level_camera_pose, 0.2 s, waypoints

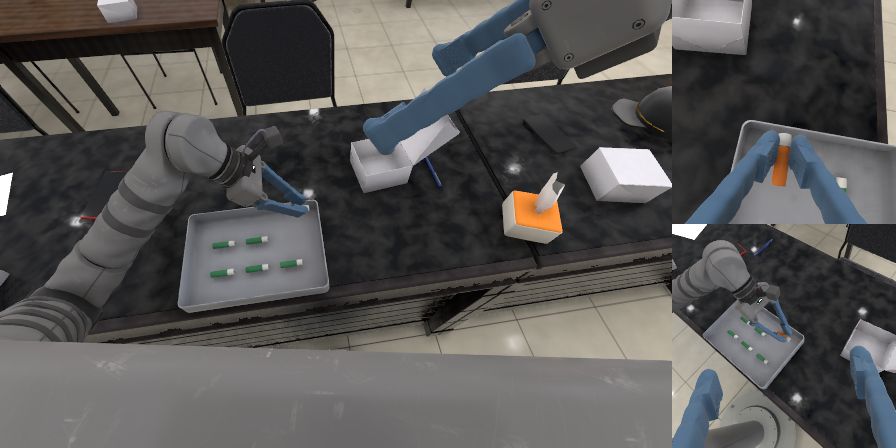R 79 177 252, -52 77 36, 57 -1 83, 124. L -80 512 351, 59 80 10, 17 0 -99, 10. Camera 611, 0 86 51, 100 0 0
R520544313448577536557499583124 L480628338559580510517500401010

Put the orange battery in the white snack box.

R520544313448577536556499583124 L491621348559580511520500402000
